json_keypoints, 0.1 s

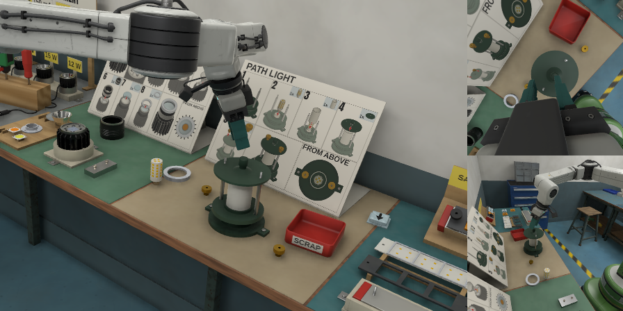R 743 -351 1053, 22 -24 -95, -79 -61 -3, 38. Camera -275 -771 1552, 83 35 -44, 43 -90 10
{"arm": {"points": [716.8, -322.1, 1167.0, 765.5, -333.1, 1054.1, 719.9, -368.5, 1052.6]}}

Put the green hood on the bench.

{"arm": {"points": [704.3, -338.8, 1158.3, 753.0, -349.5, 1045.3, 710.1, -388.2, 1045.3]}}
